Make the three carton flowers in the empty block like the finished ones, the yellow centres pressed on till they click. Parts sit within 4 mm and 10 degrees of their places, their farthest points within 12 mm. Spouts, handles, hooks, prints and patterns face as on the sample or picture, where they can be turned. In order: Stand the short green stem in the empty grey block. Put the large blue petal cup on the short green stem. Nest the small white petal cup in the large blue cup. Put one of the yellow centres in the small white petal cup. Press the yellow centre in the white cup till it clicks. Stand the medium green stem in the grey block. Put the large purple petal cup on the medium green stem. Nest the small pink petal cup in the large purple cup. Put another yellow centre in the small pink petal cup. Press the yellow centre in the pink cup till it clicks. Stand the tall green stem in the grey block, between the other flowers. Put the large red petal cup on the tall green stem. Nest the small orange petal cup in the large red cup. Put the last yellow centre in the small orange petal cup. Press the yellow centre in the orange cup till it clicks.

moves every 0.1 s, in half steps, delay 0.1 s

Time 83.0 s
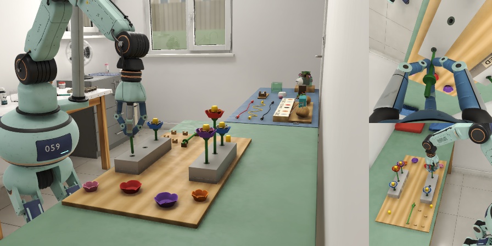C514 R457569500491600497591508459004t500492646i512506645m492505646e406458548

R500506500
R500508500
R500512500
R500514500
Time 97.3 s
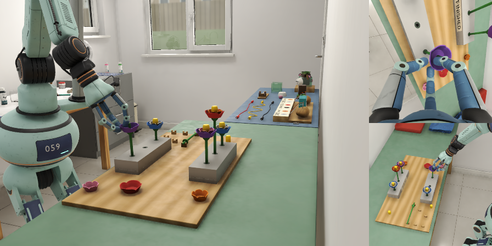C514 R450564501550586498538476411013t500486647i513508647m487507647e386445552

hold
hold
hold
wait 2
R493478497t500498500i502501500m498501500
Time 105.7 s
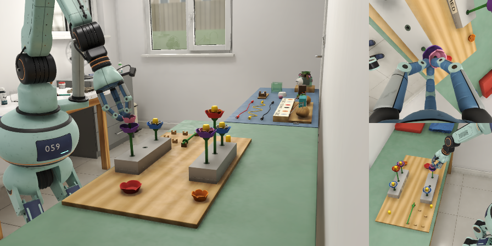C514 R453557502536592483507479402001t500491646i508504647m493504647e385442560

R500514498
R500510500
R500506500
hold
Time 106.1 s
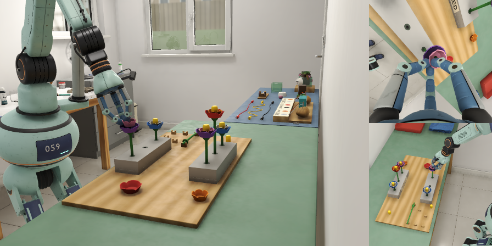C514 R453560501536592483507479402001t500491646i508504646m493503647e387443559

hold
hold
hold
R498498500t500501500i498499499m502499499
Rt500499500i499500500m501500500
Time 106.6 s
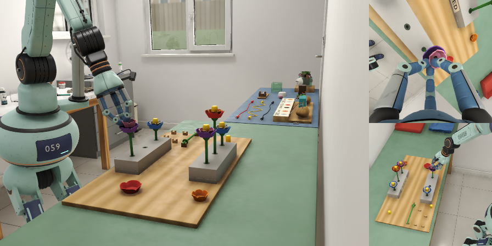C514 R453560501536592483507479402001t500491646i508504646m493503647e387443558

R498498502t500498500i502501500m498501500
Rt500496500i504502500m496502500
R500498500t500496500
Rt500498500m496502500
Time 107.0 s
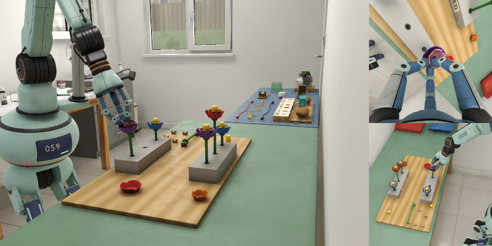C514 R452560502536592483507479402007t500488646i511506647m491505647e386443559

Rt500499500i501501500m497502500
Rt500499500
hold
Rm500501500
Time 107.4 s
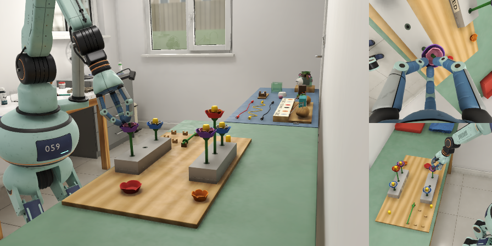C514 R452560501536592483507479402012t500486646i512507647m487507647e386443559

hold
R494488503498500498500t500489500i509506500m491506500
R487468508495502497500
R485462510495502495500i508505500
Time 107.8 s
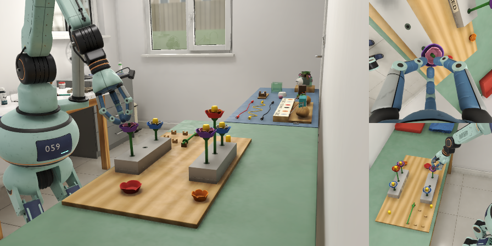C514 R452558502536591482507478403021t500481646i516509647m484509647e386442560

R491474509495502497500
R504486516497500496500
R521488531499500494500
R536490553496504488500
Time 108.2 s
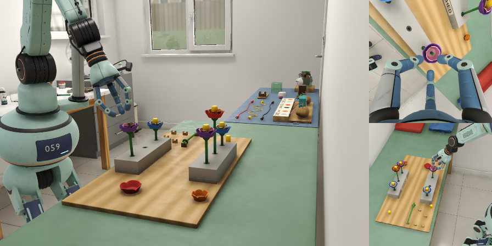C514 R451553505539590479505476403034t500475646i521512647m478513647e381439565

R551494573495512479500
R557502589496518474500
R550512596498522474500
R539522599499522476500
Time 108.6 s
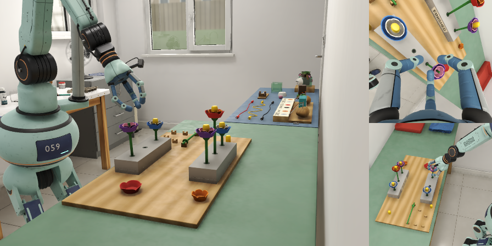C514 R462552521550582472492472404034t500475646i521513647m478513647e380437570

R525528603499520480500
R511536602500518484500
R498546597498518488500
R487554593495516493500
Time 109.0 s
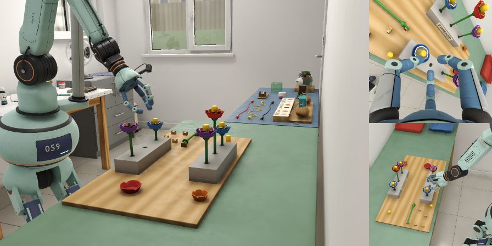C514 R466559543555574462473473408034t500475646i521513647m478513647e385438574

R479560590491512495500
R477564580492506499500
R481566567490502503500
R492558546493500505500
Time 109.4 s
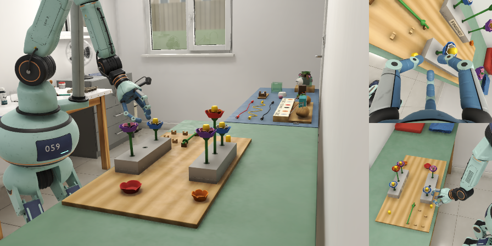C514 R462572561553571454465468412034t500475646i521513647m478513647e400444580

R501540522497498505500
R505524503501500504500
R506514497
R506508497
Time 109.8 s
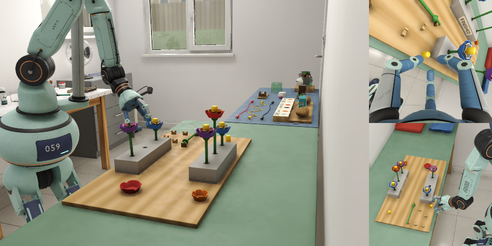C514 R461580565551571452466465413034t500475646i521513647m478513647e412450584

hold
hold
hold
R500500498498500500500
hold
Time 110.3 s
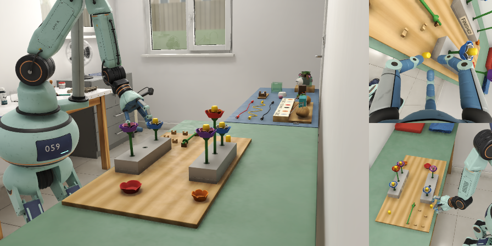C514 R462581565551571452466465413034t500475646i521513647m478513647e413451584

R500500500
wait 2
R509514491
R520526483
R525530478
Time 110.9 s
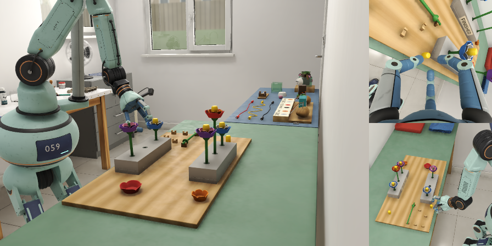C514 R462582564551571451466464413034t500475646i521513647m478513647e414452584

R521530479
R516524484
R512518488
R511514492
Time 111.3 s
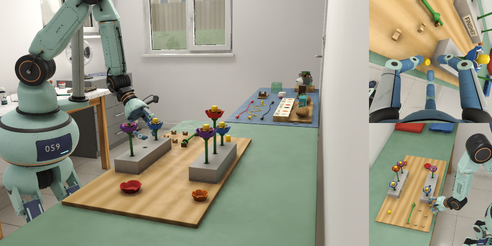C514 R467588559551571451466464413034t500475646i521513647m478513647e420458581

R509512493
R505506495
hold
hold
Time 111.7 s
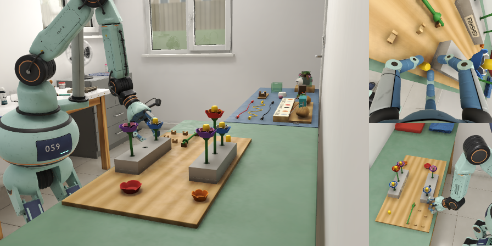C514 R469591558551571451466464413034t500475646i521513647m478513647e423460580

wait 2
R498500500t500504500i496497500m504497500
hold
Rt500504500i496497500m504497500
Rt500504500i495498500m505498500
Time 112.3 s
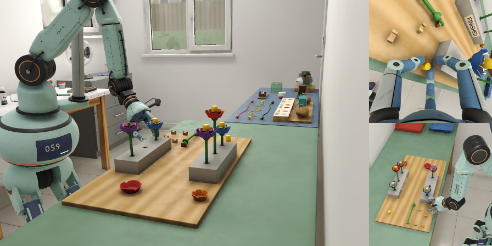C514 R469591558551571451466464413027t500478646i519510647m481511647e423460580

Rt500504500i496498500m504498500
Rt500504501
Rt500501499i497498498m503498498
Rt500504498i494496497m507495496
